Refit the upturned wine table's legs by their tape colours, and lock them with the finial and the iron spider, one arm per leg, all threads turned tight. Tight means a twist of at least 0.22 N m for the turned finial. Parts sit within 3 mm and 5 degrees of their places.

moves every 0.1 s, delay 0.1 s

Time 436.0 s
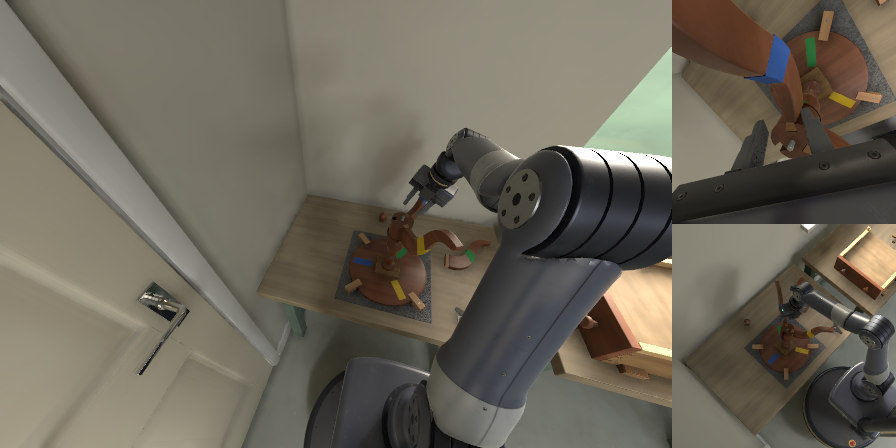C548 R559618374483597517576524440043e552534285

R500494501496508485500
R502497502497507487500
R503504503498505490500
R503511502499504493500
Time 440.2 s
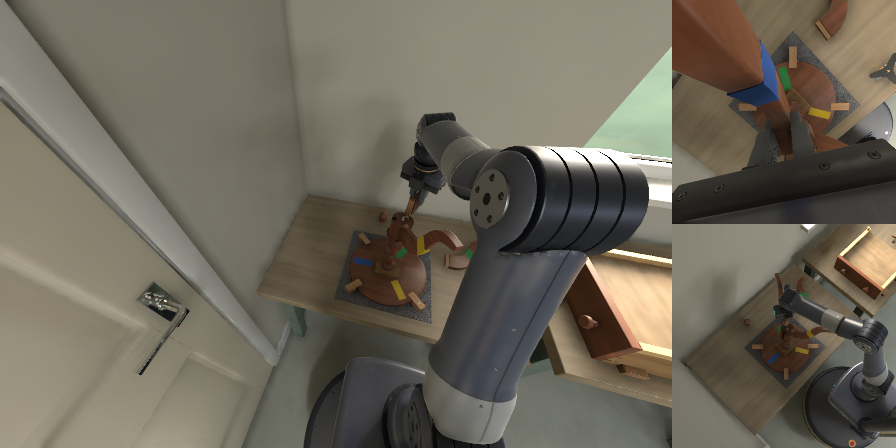C548 R562613377510599512575500433018e549534287

R495494499501483500500
R495499499502482499500
R495499499502482499500
R495499498502481499500
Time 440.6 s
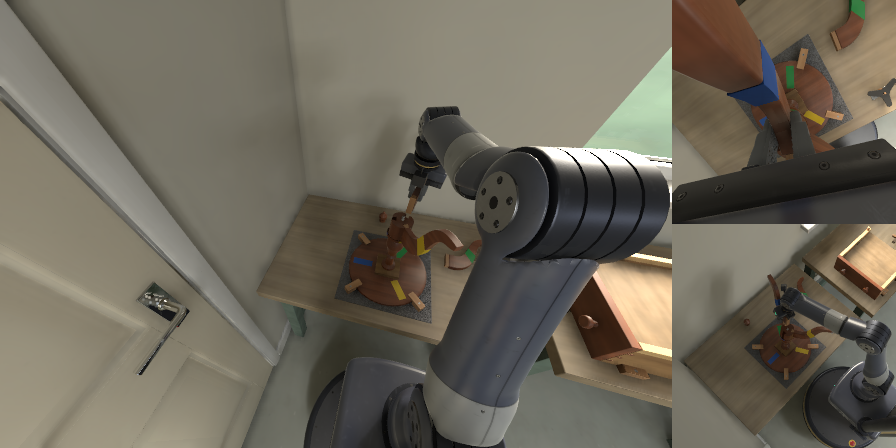C548 R559611377507598516589501455018e548533284

R495499499502481499500
R494499499501482499500
R494499499501482499500
R494498499502481498500
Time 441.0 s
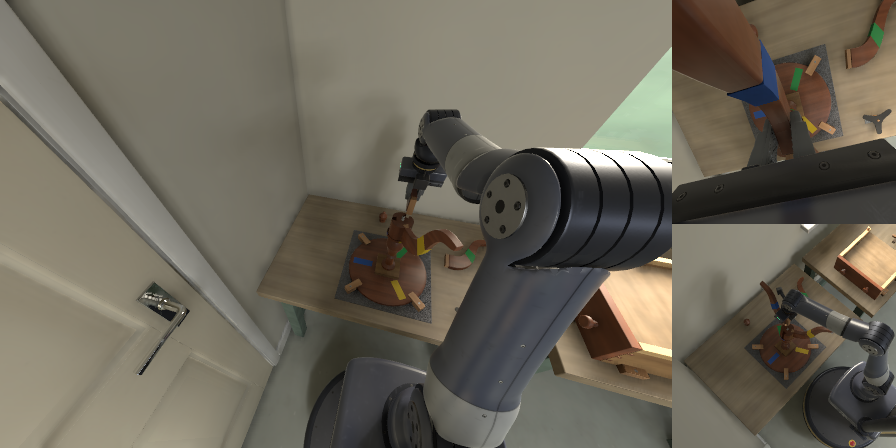C548 R557611377504598519598500482018e548532283

R493497499502482498500
R492496499501482499500
R492496499500481499500
R492496499500481498500
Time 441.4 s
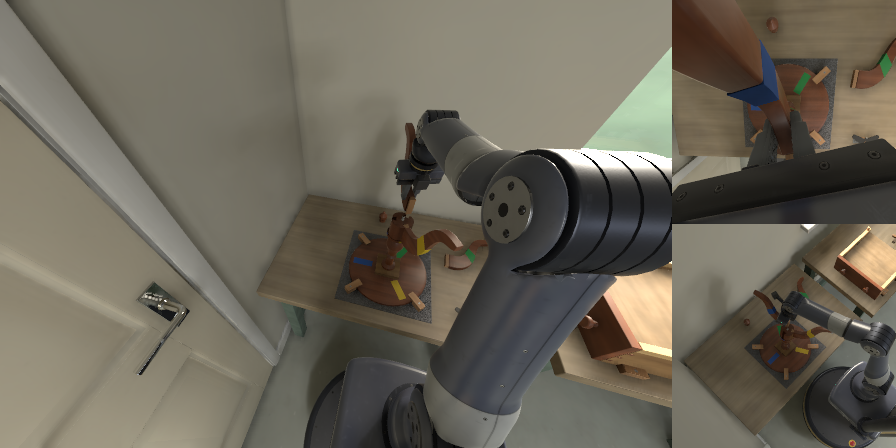C548 R553610377500598522599498510018e548532281

R491496499500482498500
R491496498499482499500
R491496498499481500500
R491497498499482500500
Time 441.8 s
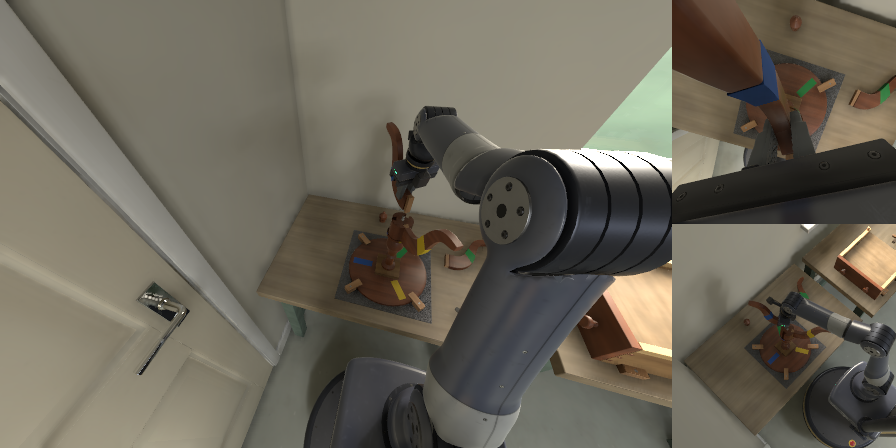C548 R549608376497598520592495538018e547532281

R491498496499482499500
R491498496499482499500
R492498496498481500500
R492499495498481500500
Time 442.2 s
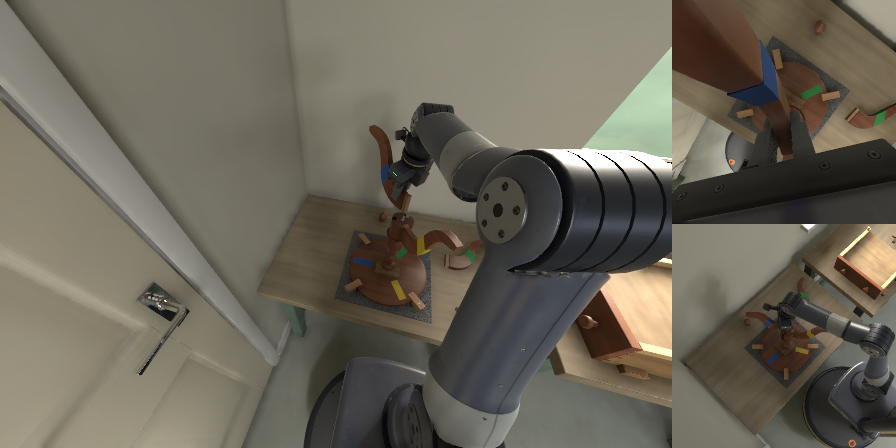C548 R545607375493598516578495562018e547532282

R493500495499482501500
R493500495499482501500
R493501495499481501500
R492502494499481501500
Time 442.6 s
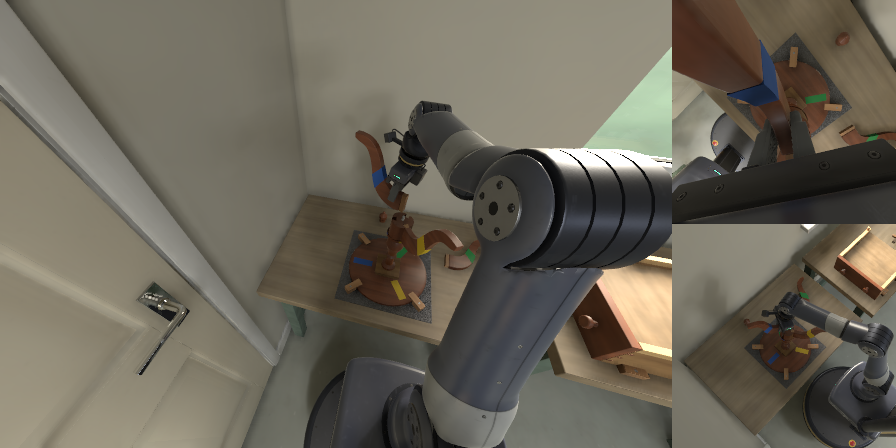C548 R542608373488599511557497582018e547533283

R493502494499482501500
R494502495499484501500
R495503495499486502500
R497506496500489502500
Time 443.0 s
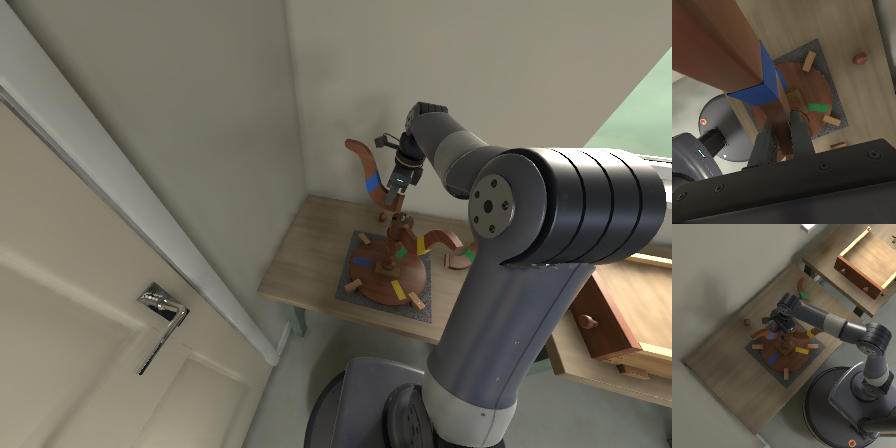C548 R539609372485599507536499593018e546533284

R498509497500493501500
R499506498500497500500
hold
hold
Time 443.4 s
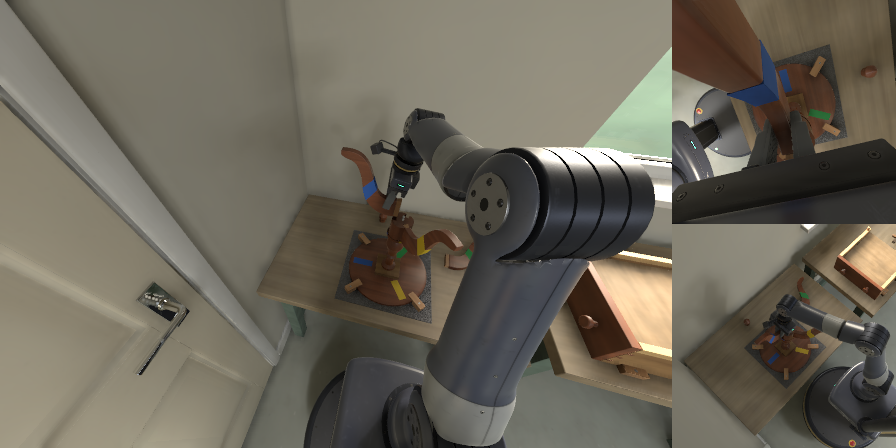C548 R537612371483598504525500597018e546534285

hold
R501501499
R500503499
R500504499501501500500
R500504498
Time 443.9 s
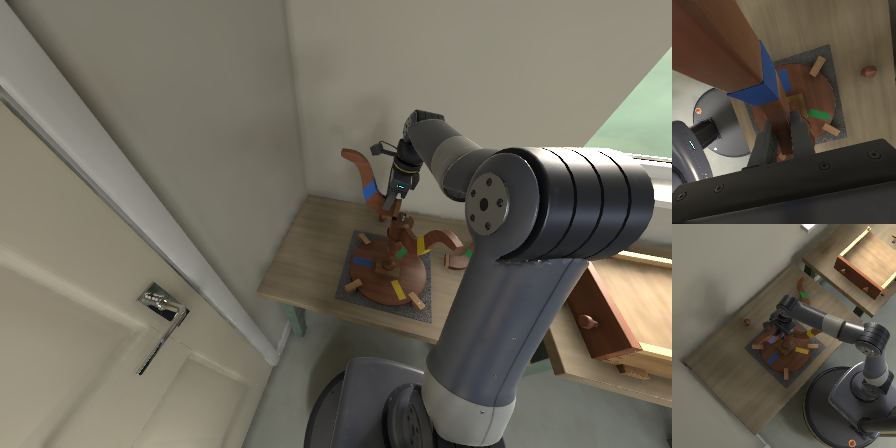C548 R537613371483598504526500597018e546534285

R500503498
R500503499
R501504500
R501504499
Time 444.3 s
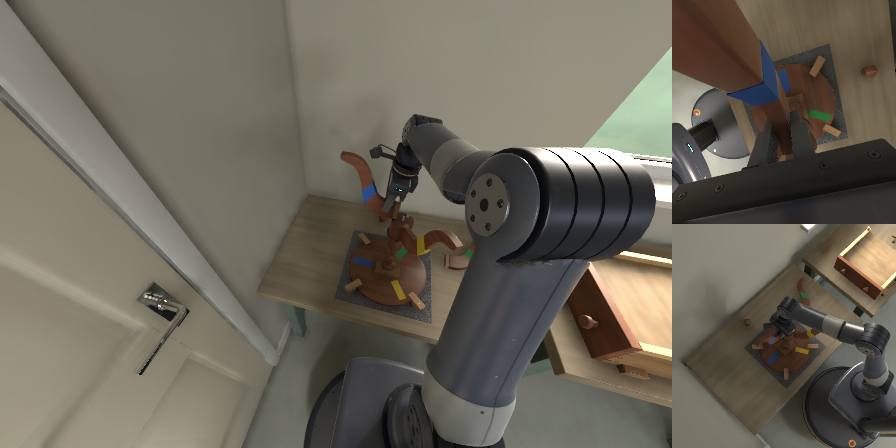C548 R537615370483598505526499597018e546534286

R501503499
R500503499
R500504499500500500500
R501504499
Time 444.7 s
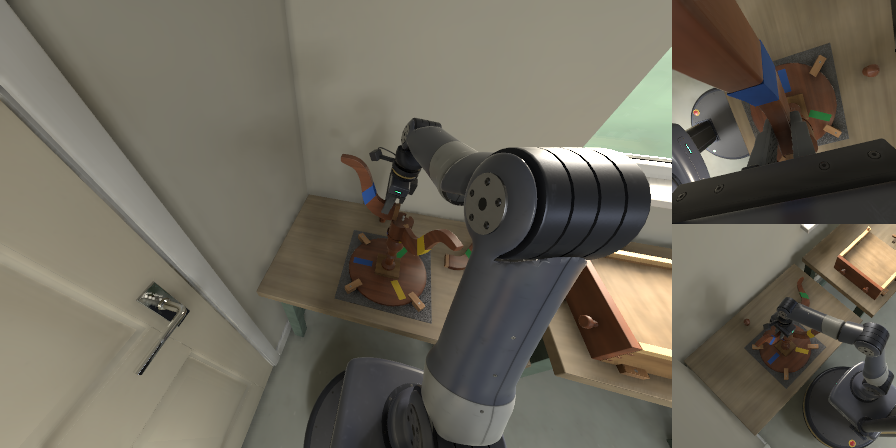C548 R537617370483598505526499596018e546534286

R501503499
R501503500
R500504500
R501504500
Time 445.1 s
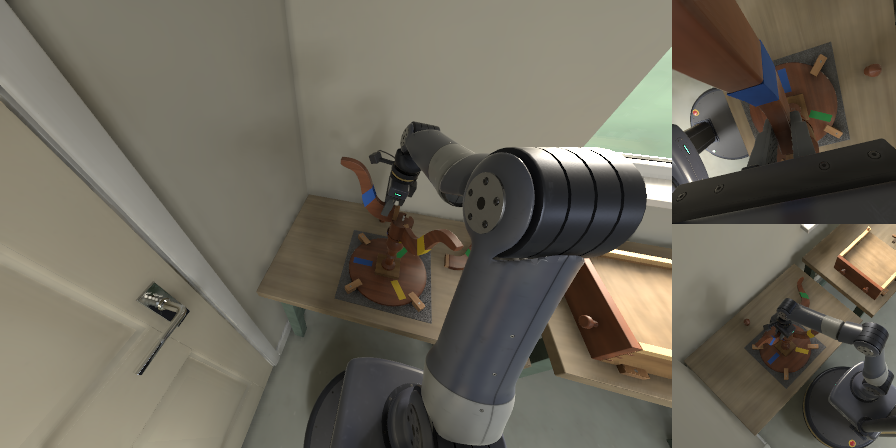C548 R537619370483598505526500596018e546534287

R501503500
R501503500
R501504500
R501505500
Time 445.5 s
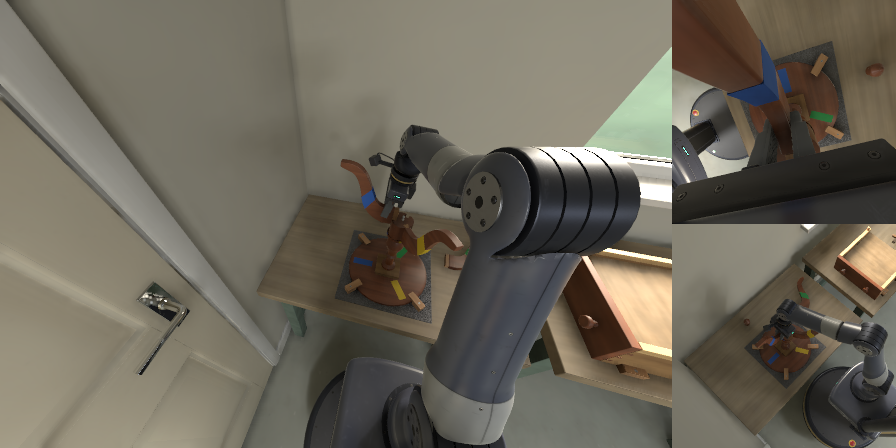C548 R535620369483598505528500596018e543533286

R501505500
R501505500
R501505500
R501505500
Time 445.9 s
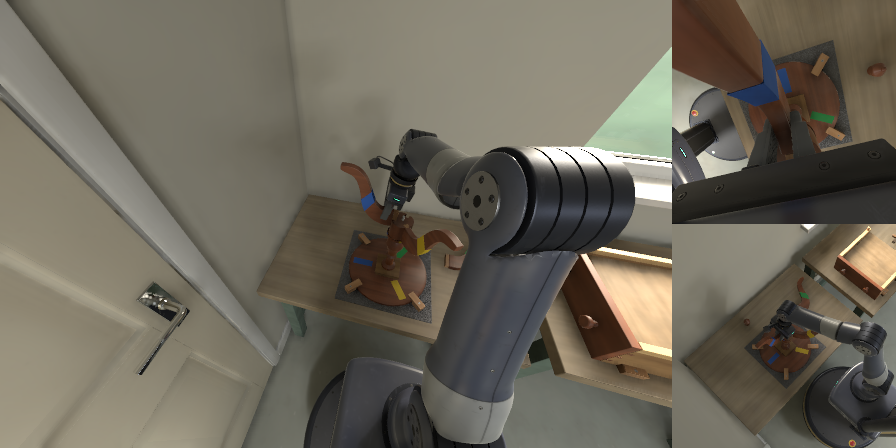C548 R535622369483598505528500596018e543534287

R501504500
R501504500
R501505500
R501505500
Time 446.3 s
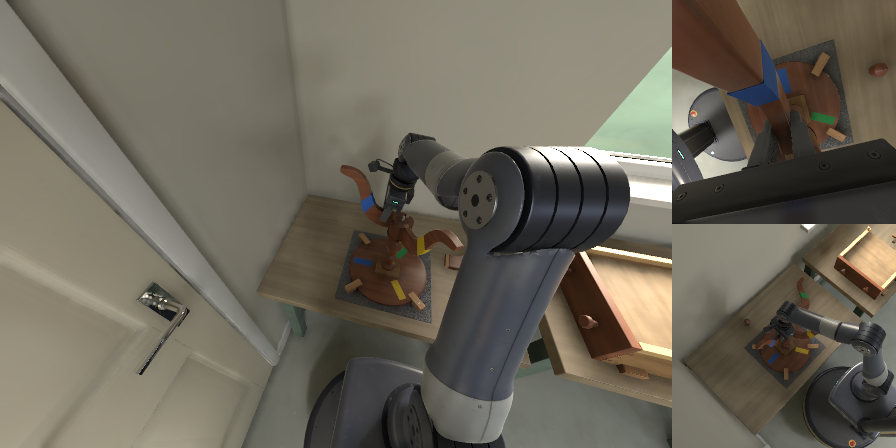C548 R535624369483598505528500596018e543534288

R501505500
R501505500
R501505500
R501505500
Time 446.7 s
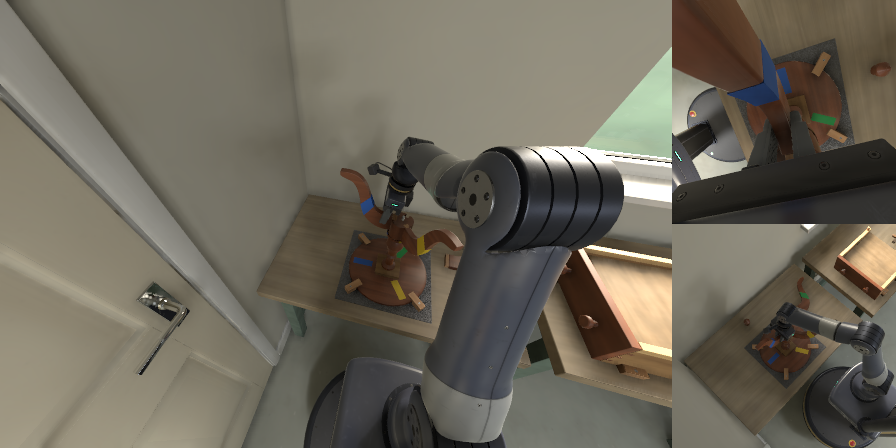C548 R535627369484599505528500596018e543534289

R501505500
R501505500
R501504500
R501504500
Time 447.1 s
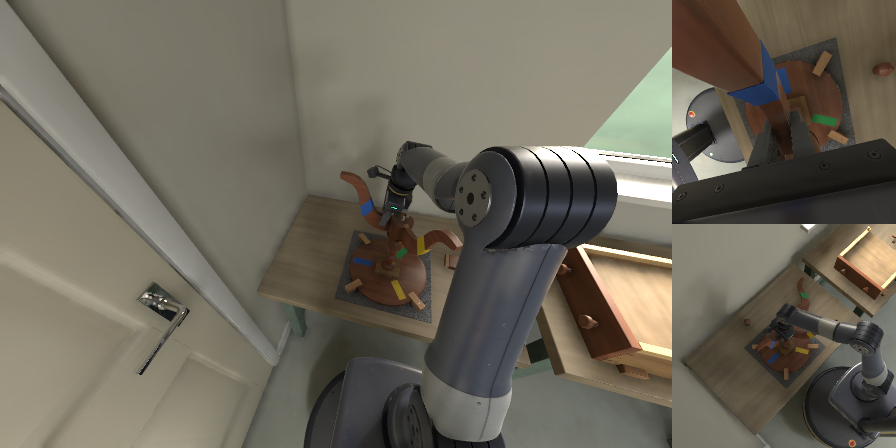C548 R535629369484599505528500596018e543535289

hold
R501500500
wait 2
R501500500500500500517
hold
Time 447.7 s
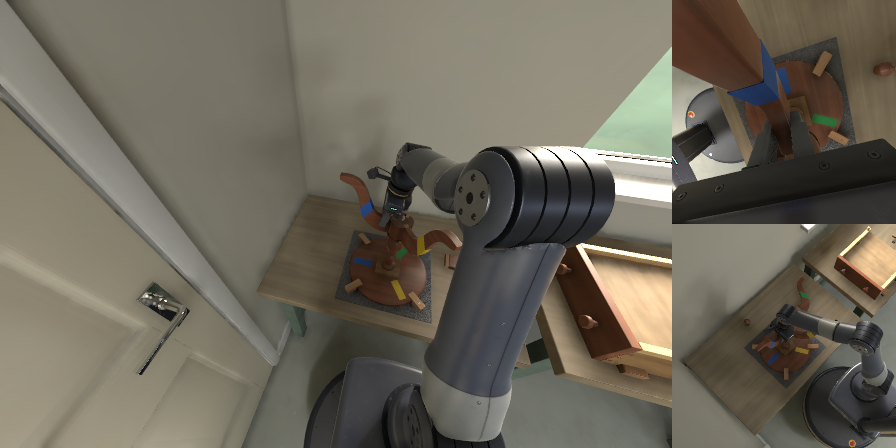C548 R535630369484599505528500596019e543535290

hold
R501499499
hold
hold
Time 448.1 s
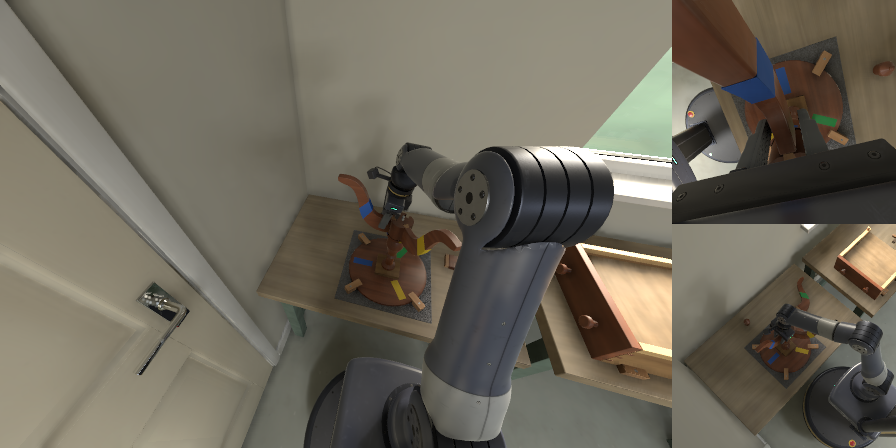C548 R538631370484599505526500596035e546536291

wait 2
R501493499
R503483498500501500500
R504473498500504500540
R504465498499509500540
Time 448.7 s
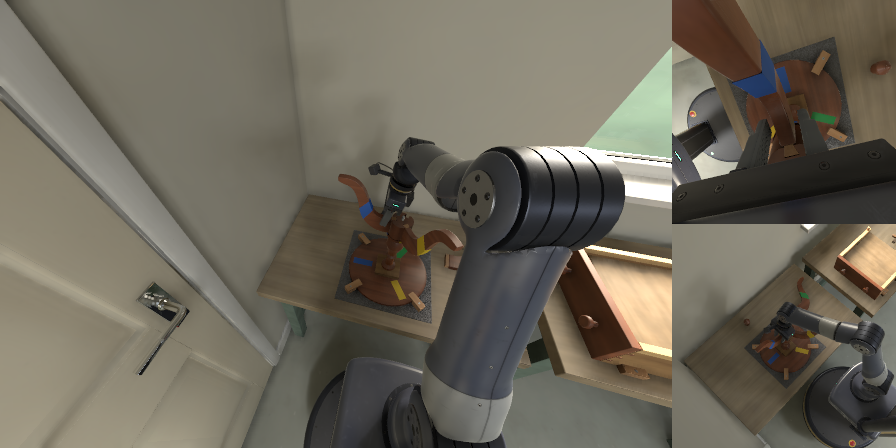C548 R538624370484599505529500596038e546535288

R505462496499514501540
R505462495498517501536
R505466496497518501500
R507471496497519501500
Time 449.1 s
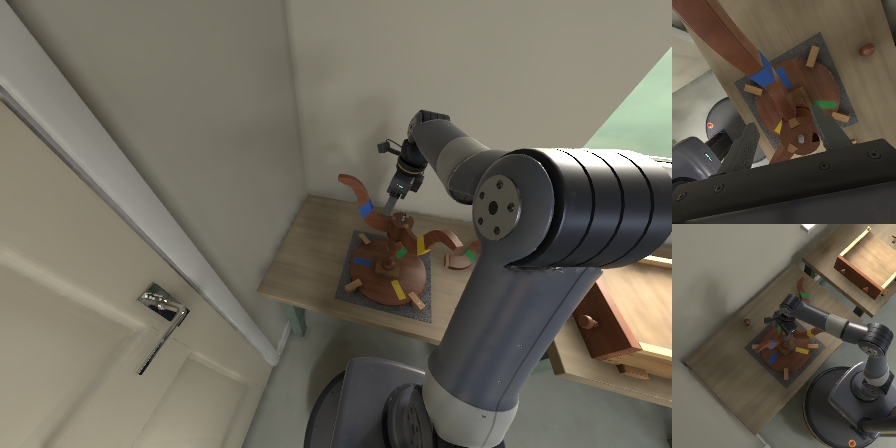C548 R538607368484599506552503585074e543531281

R509477496498519501500
R509483497497518501500
R511489499496518501500
R513494500496518501500
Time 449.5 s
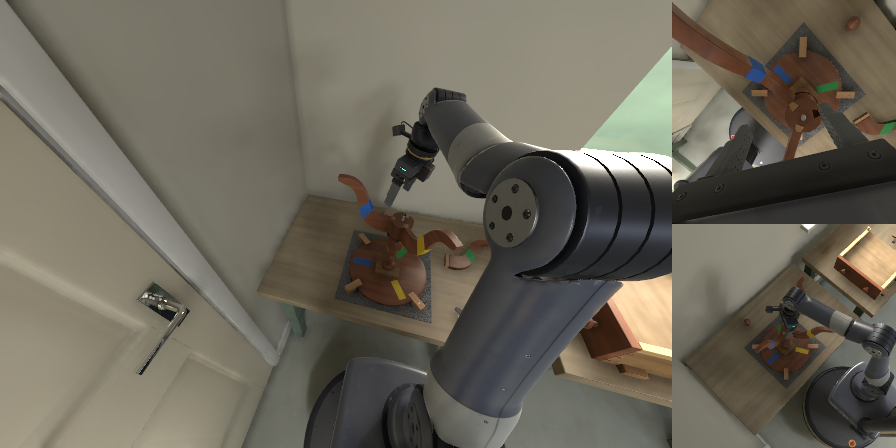C548 R542599367484599506574507567083e544530279

R515498501496518501500
R516502502496518501500
R518507503496518501500
R520511503496519501500
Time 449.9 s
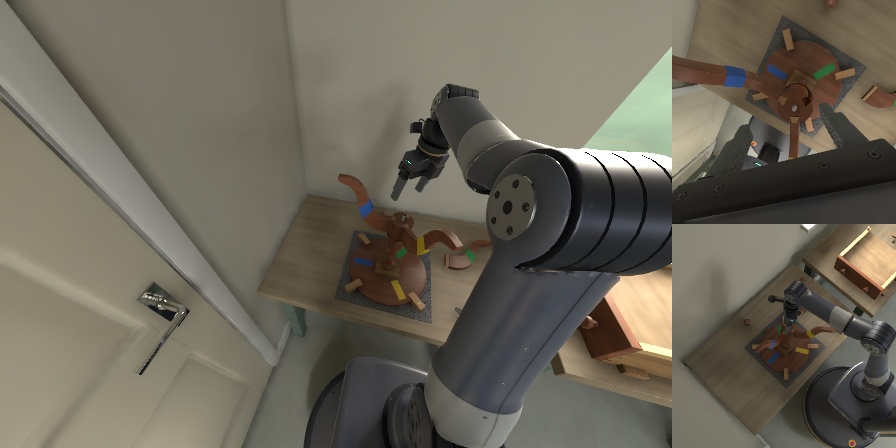C548 R551602369484599504589512545083e550533283

R521514504496518501500
R521516504496518501500
R522518504495518501500
R523520504495518501500
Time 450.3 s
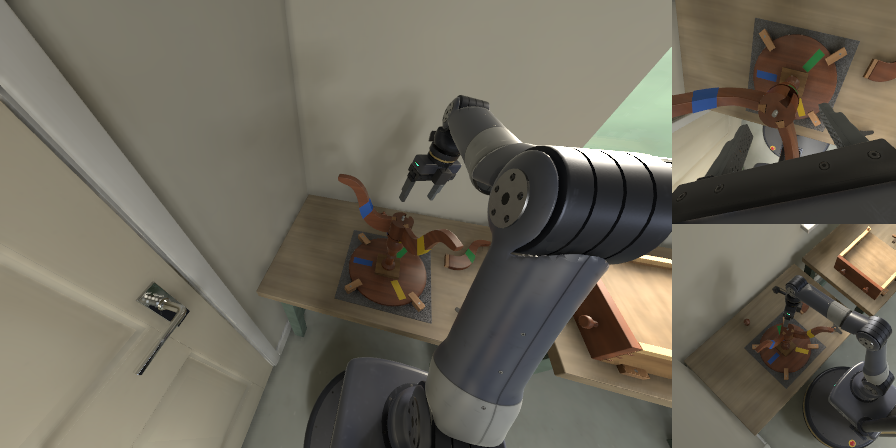C548 R560609371483599502597516517083e554535288

R524522504496518501500
R524522503496518501500
R523523502495518501500
R523523502495518501500
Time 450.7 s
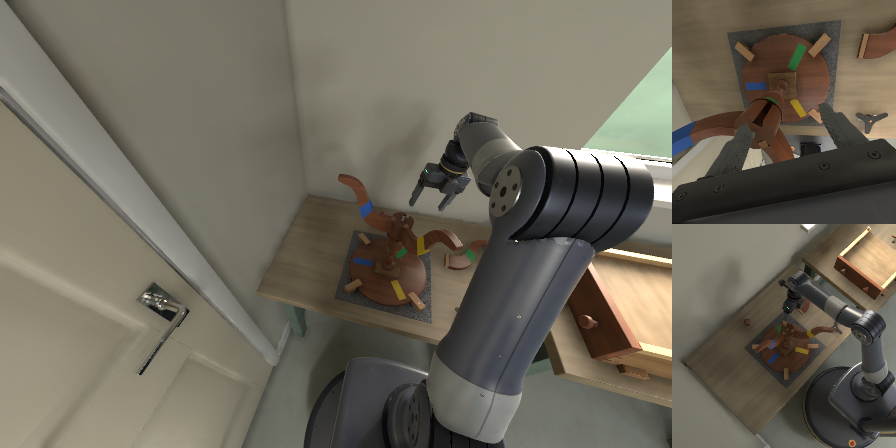C548 R571619373482598500598518489083e559539294

R523524502496518501500
R523523502497518501500
R523524501496519501500
R522523501496518502500
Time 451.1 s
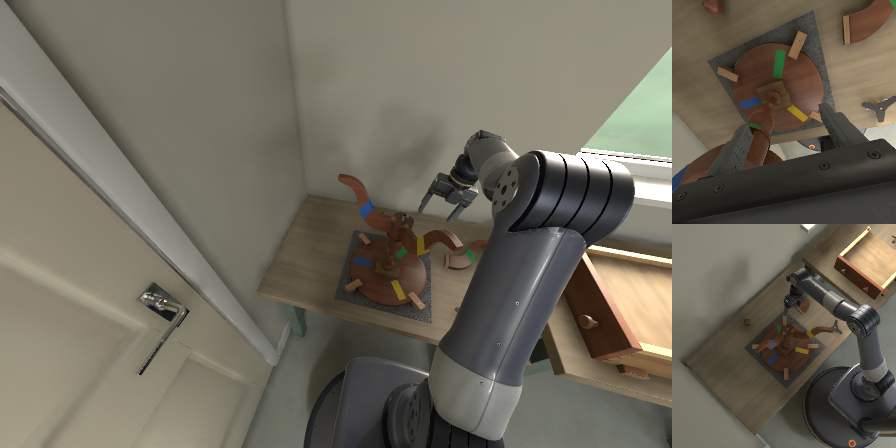C548 R581630374480598499590518461083e565544299

R522523501496518502500
R522523500496518501500
R521522500496518501500
R522521500497519501500
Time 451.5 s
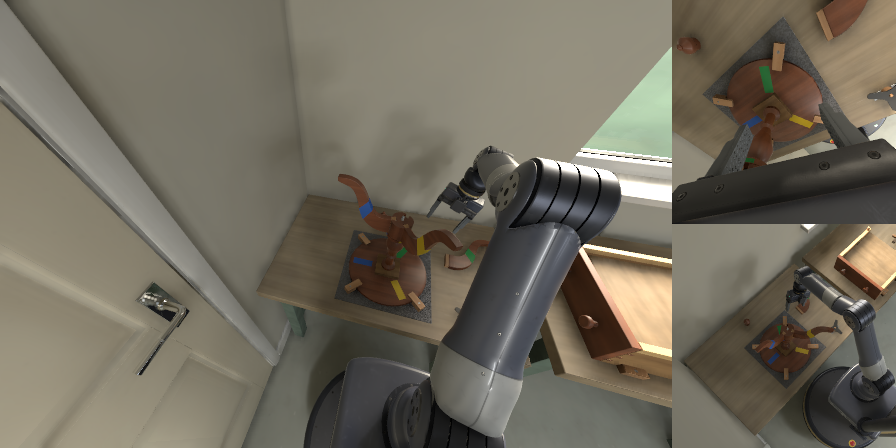C548 R590640375477597498575517436083e571550304

R521521500497518501500
R520521499496518501500
R519520500497518501500
R519520499497519501500
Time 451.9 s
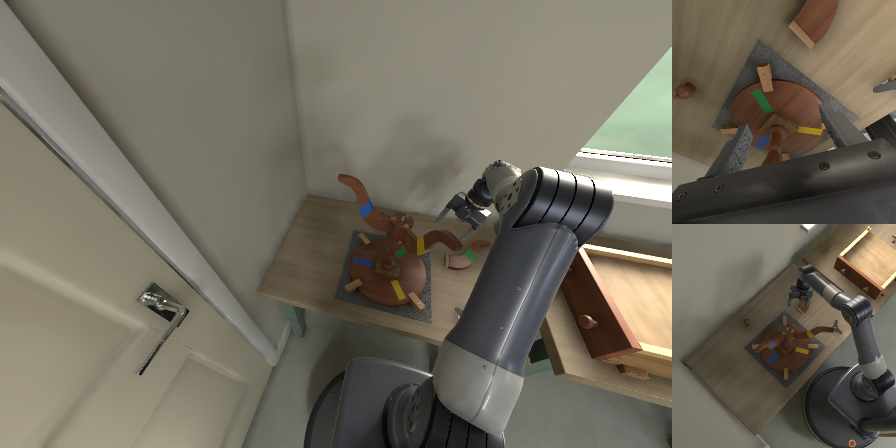C548 R599650375475597500554514417083e578556307

R519520499497519501500
R519520499497518501500
R518520499497518502500
R518520499497518502500
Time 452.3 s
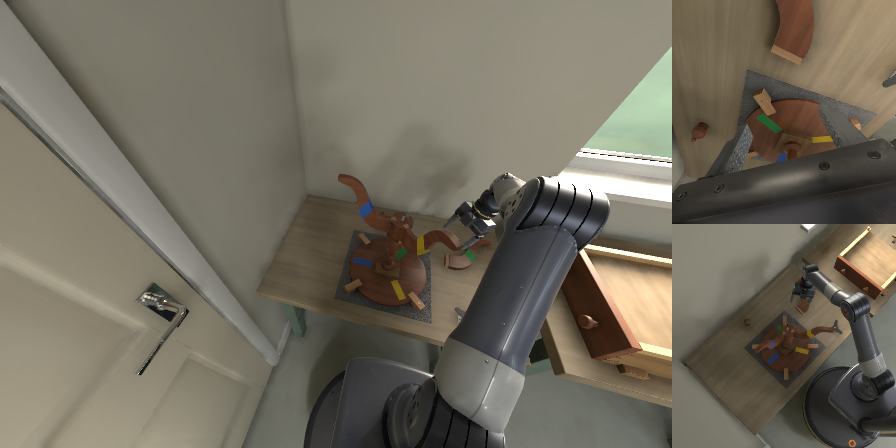C548 R608659375473596503528510405083e584562310

R518520499497518501500
R518521498496518501500
R517522498496518502500
R517523498497518502500
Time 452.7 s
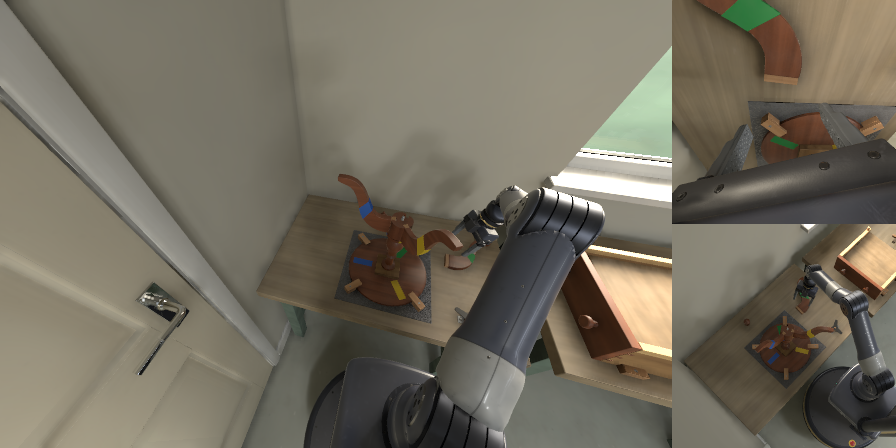C548 R616669374471596505500505400083e590569311

R515523499498517502500
R513523498498516501500
R509523498498513501500
R505521499499508501500
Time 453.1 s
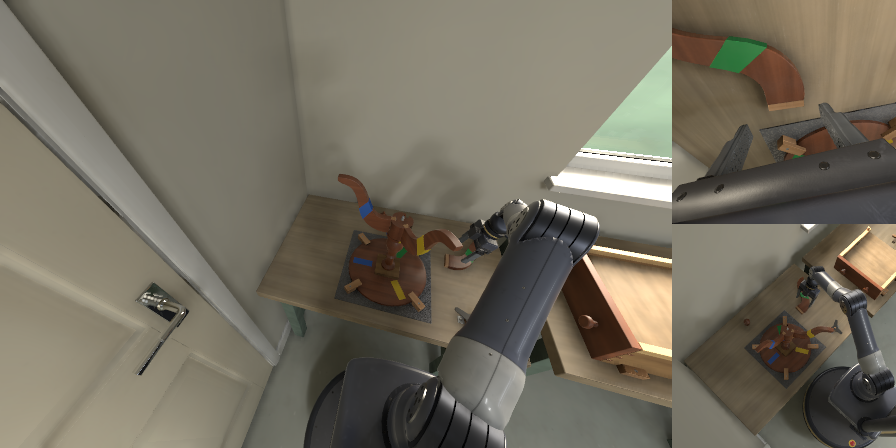C548 R621679374470595508477501403083e595577313

R502515500499504500500
R500506499
hold
hold
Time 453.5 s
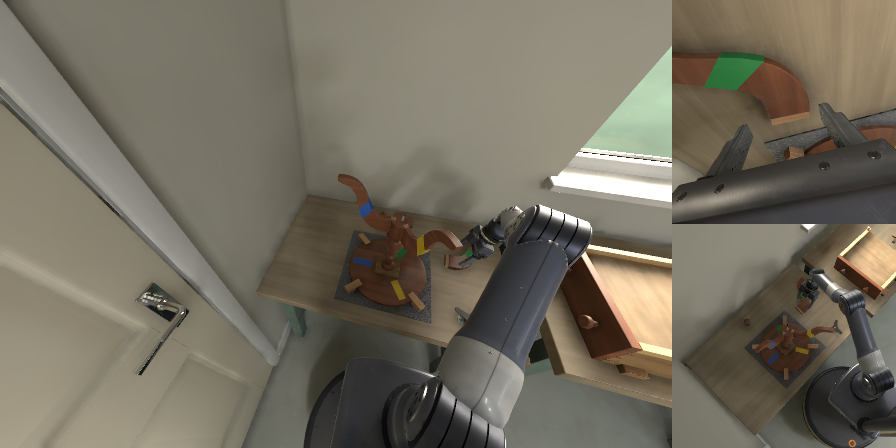C548 R622684374471595508473500404083e596579313

hold
hold
hold
R499499500
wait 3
R498506497500501500500
R497514495500502501500
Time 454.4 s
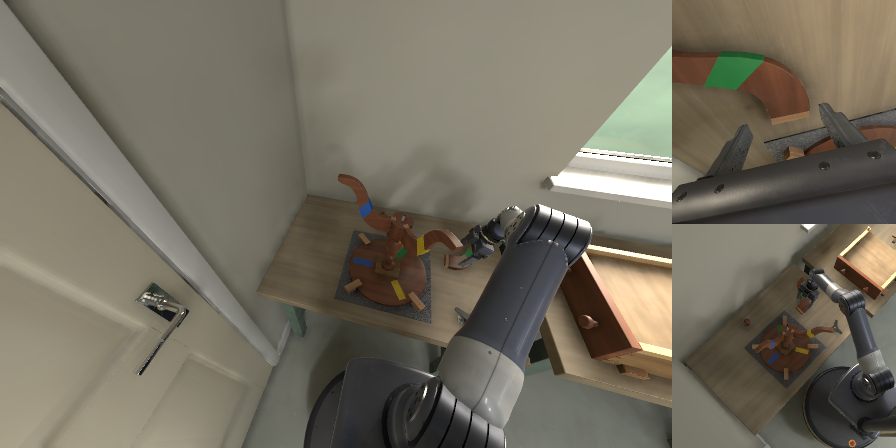C548 R622684374471595508473500404083e596579314

R497518495500502501500
R497518498
R497516499
R498513500
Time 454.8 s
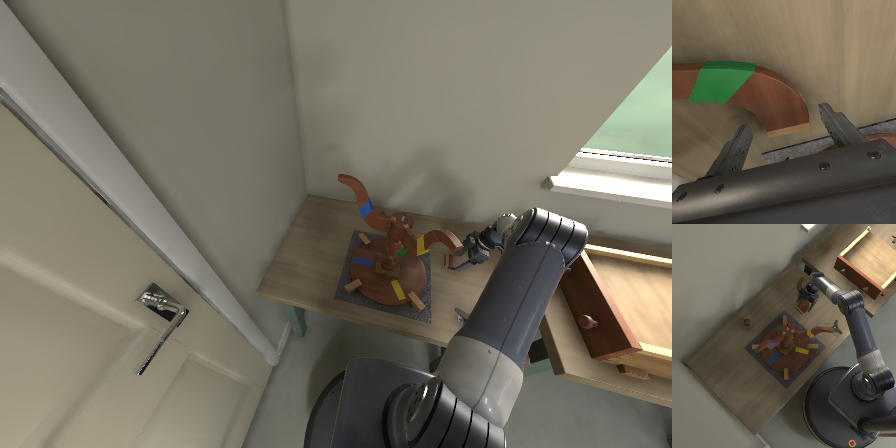C548 R620692373470595509471500404083e597583315

R498510500
R499505500
R499502499
hold
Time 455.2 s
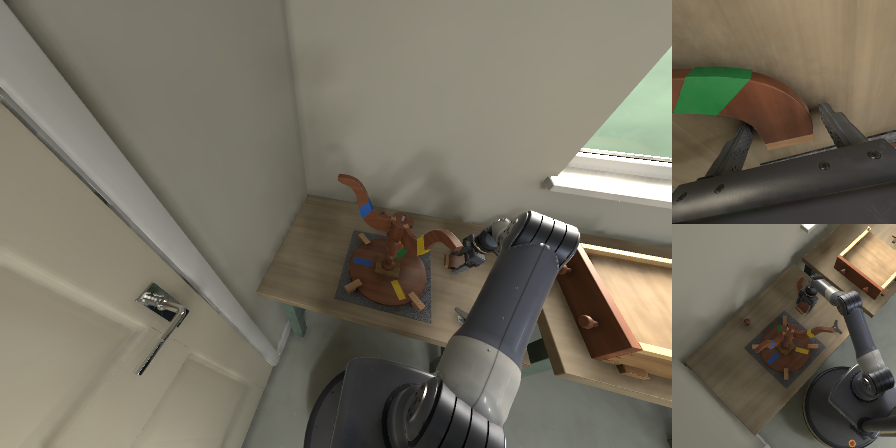C548 R620696373470595509471500404083e597585316

hold
R500499500500500500460
R500500500500500500460
R500500499500500500460
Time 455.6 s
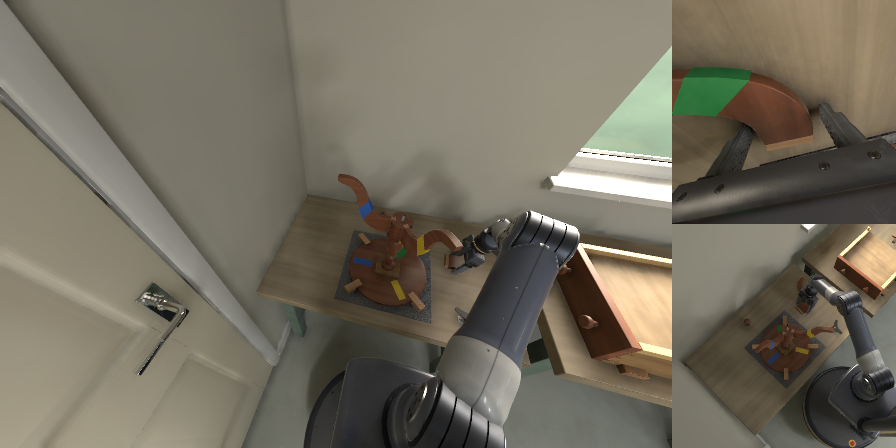C548 R620696373470595509471500404075e597586316

R500499499500500500460
R499499499500500500460
R499500499500500500490
R500500499500500499490
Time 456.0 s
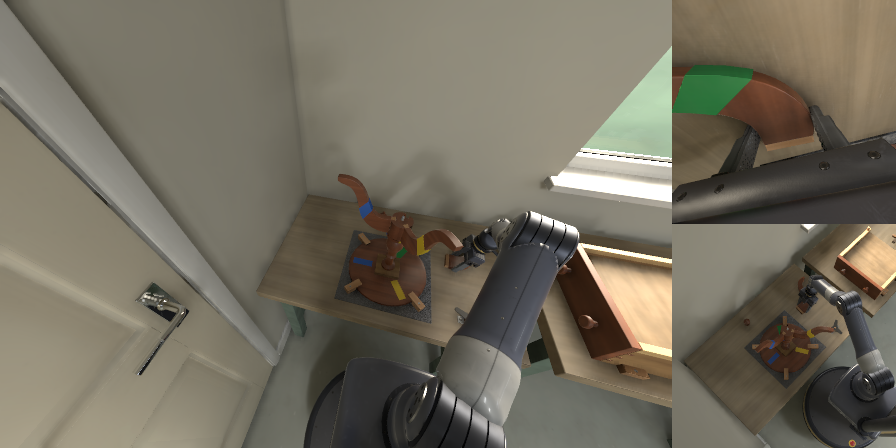C548 R620696373470595509471500404062e597586316

R500499499500500499490
R500499499500500500500
hold
hold
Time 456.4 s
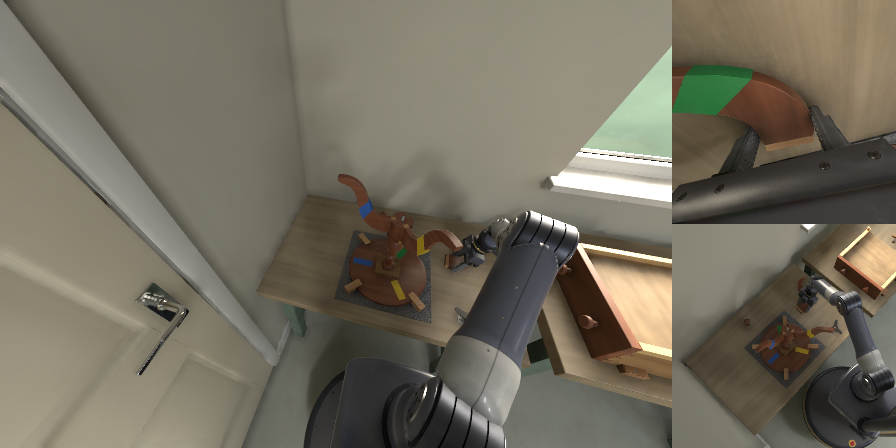C548 R620696373470595509471500404061e597585316

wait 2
R499489500
R498479500501499500500
R495470502505497501500
R490467505508494503500
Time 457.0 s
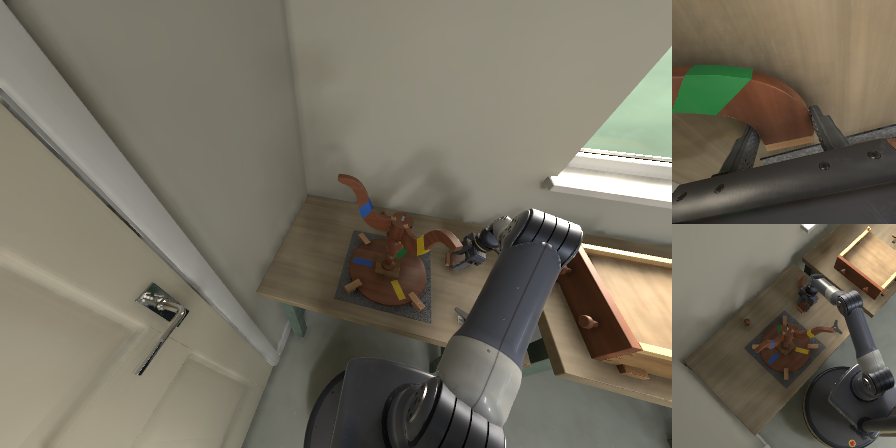C548 R619690373470595510472501404061e596580314

R486469507511492505500
R484475508513491505500
R484477508515491504500
R484477508516491504500
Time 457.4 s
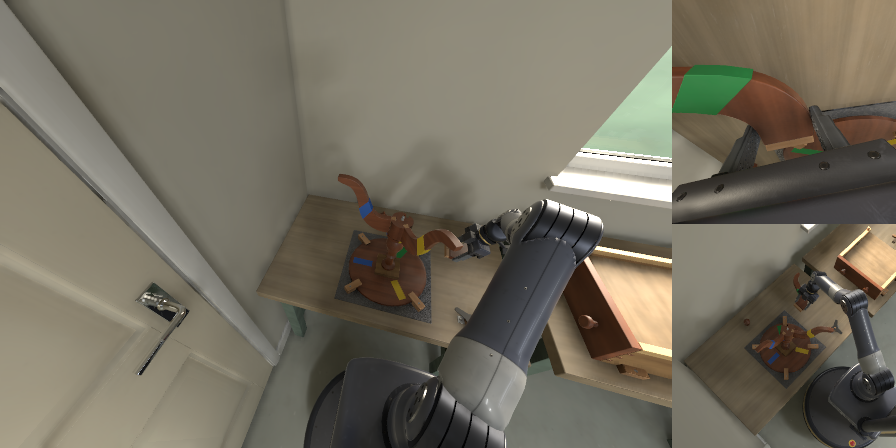C548 R613678377462590522484517403061e594572310

R484478507516491504500
R485477506516491504500
R485475504516492503500
R485473503516492503500
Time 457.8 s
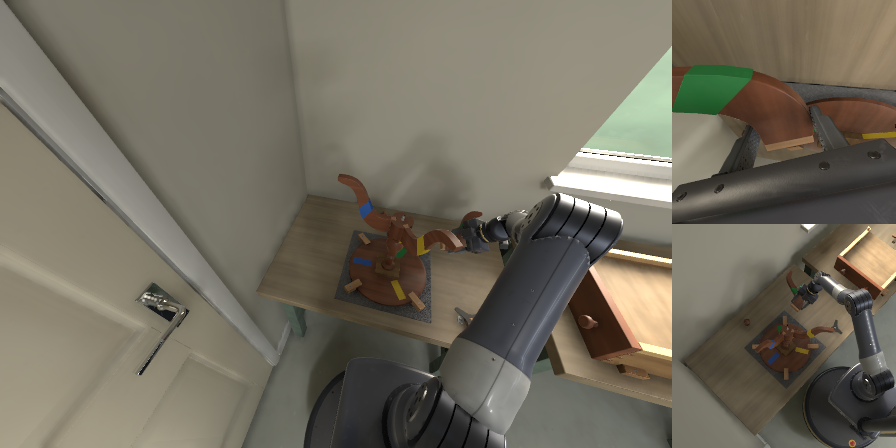C548 R606668380453580536495539408061e593566307

R484471501516492504500
R483470500516492504500
R481468499517492504500
R480468498516491504500
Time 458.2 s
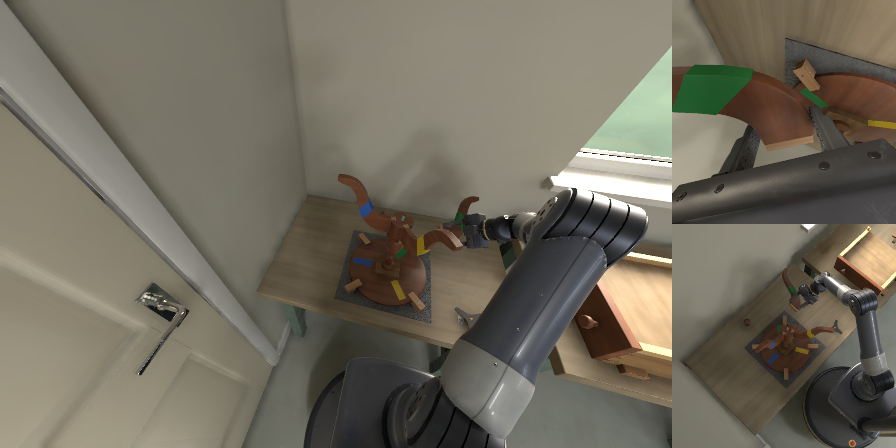C548 R599656381444567548503560420061e591559302

R479468498515491504500
R477468499516491504500
R475467499516491504500
R475468499515491504500
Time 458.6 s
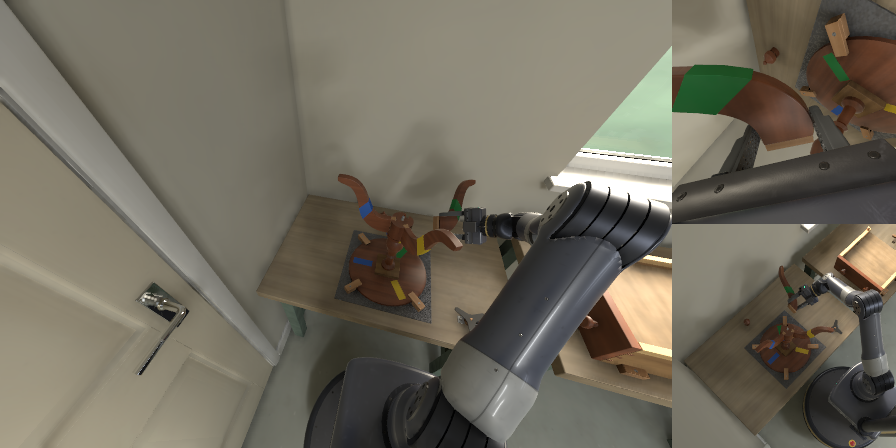C548 R589642380434551554509577437061e588554299

R474467499516491504500
R474468498516491504500
R473468497516491503500
R474470497515491503500
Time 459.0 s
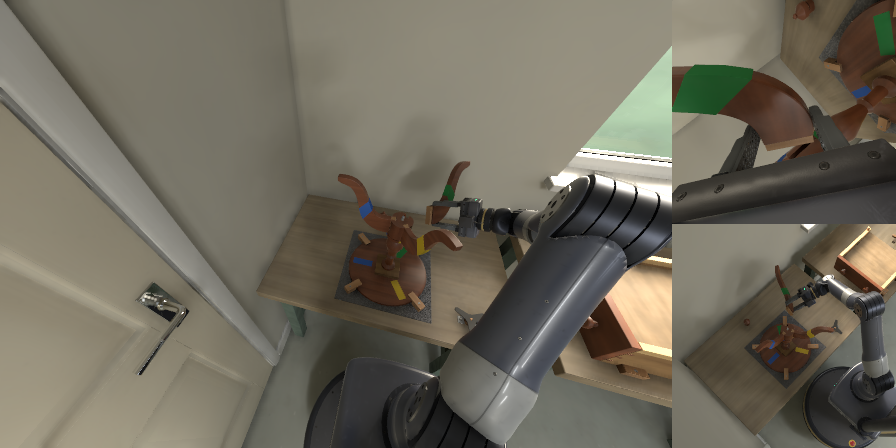C548 R578628380424535555511590459061e583550297

R475470496516491504500
R475470495517492504500
R477472494516493504500
R478475493516493504500
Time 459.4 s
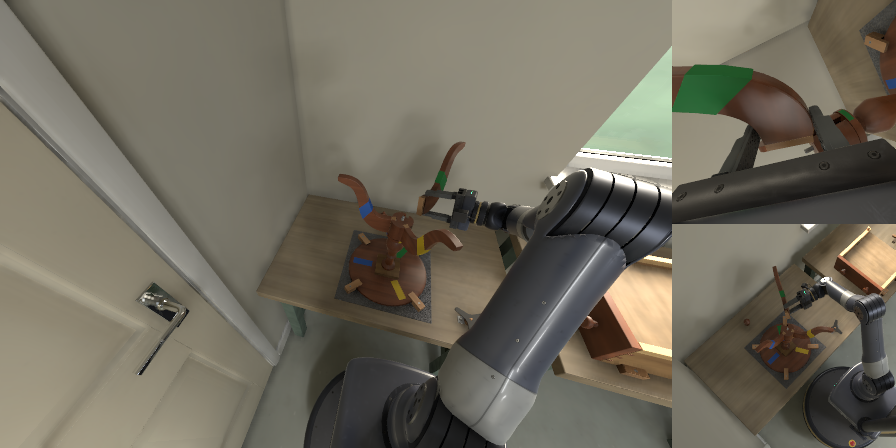C548 R567615379416517551510598483061e580548297

R480484494515493503500
R484493494513495503500
R491506496508497502500
R496515498
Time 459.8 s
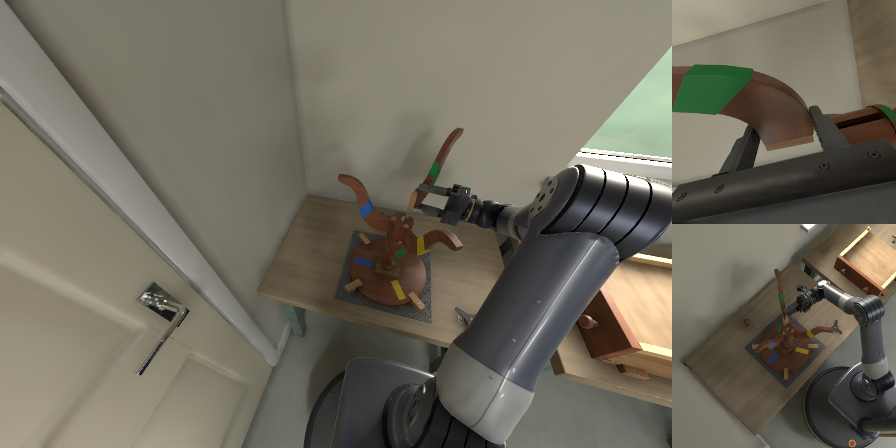C548 R559610377411503546506600504061e579549299

R499512499
hold
hold
hold
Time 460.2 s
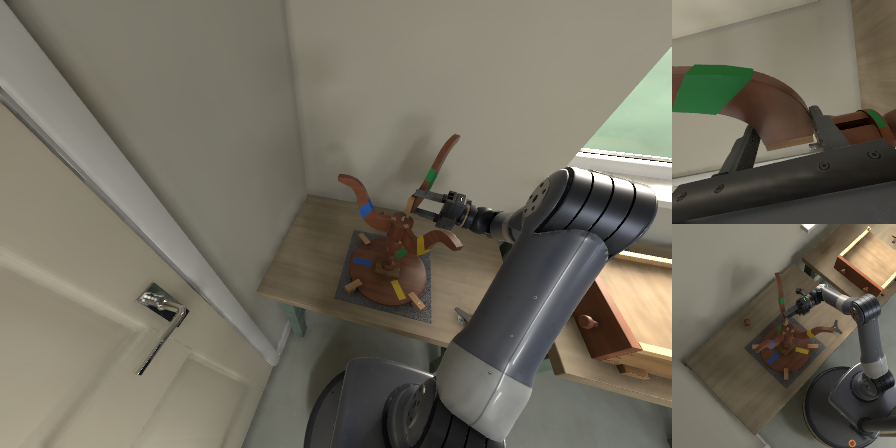C548 R559614376411503545506600505061e579551300

hold
R500501498
R500502498
R501502498
R501502498
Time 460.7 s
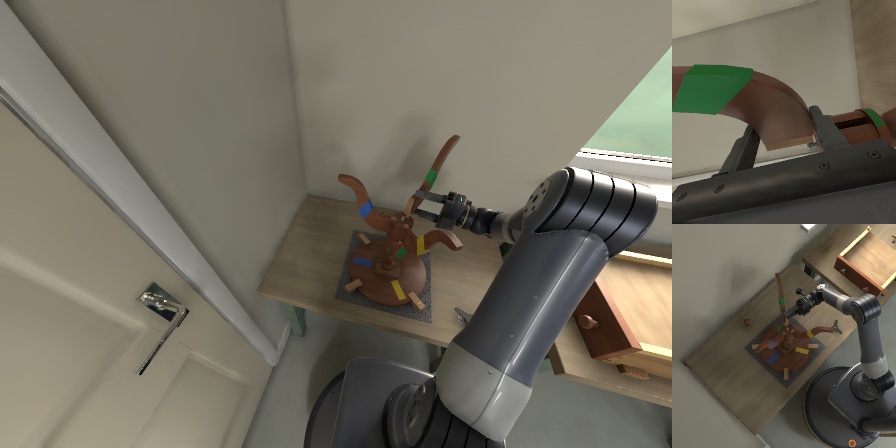C548 R559615376411503545506600505061e580551301

R500503498
R500503499
R500503500
R500503499
